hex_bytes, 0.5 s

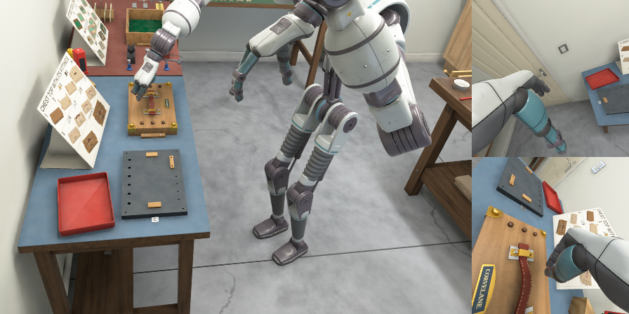R -316 1003 1566, -31 94 12, -35 0 -94, 0, tips 21 49 153, 25 69 155, 9 55 83. L 112 491 859, 0 100 0, 86 0 51, 119, tips 21 14 152, 30 -130 154, 6 -130 154. Base. Camera 1906, 6 64 77, 99 -10 0

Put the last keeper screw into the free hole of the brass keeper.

7C57EA82B86D546A59FFF800800800800800800800800800800800800800800800000800800800800800800800800800800800800
